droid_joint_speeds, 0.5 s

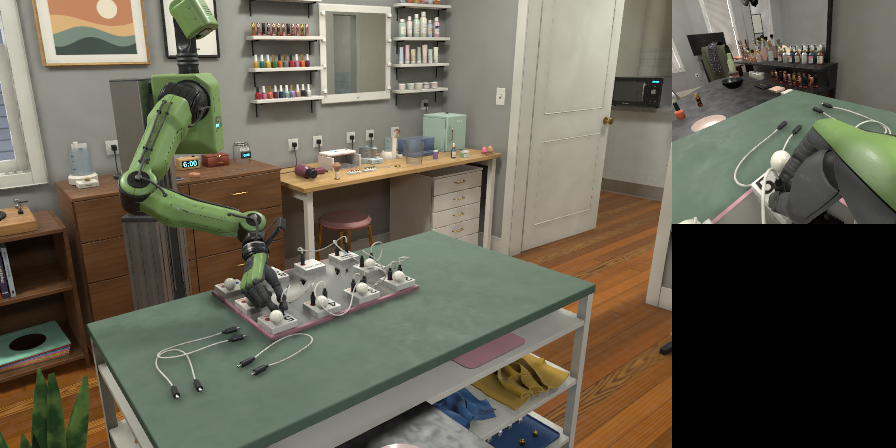R joints -19 56 95 -71 148, 387 -607 885, 57 -26 -78, -38 -92 2, 3, tips 17 34 124, 16 59 126, 7 45 62, -10 43 56. Torso joints 765. Base. Camera 563 -1697 1415, -4 96 -29, 100 3 -2

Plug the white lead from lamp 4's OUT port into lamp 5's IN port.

[0.00, 0.00, 0.00, 0.00, 0.00, 0.88, -0.005, -0.011, 0.000, -0.002, 0.014, 0.000, 0.000, -0.003, 0.016, 0.000, -0.003, 0.012, 0.001, 0.000, 0.000, 0.000]
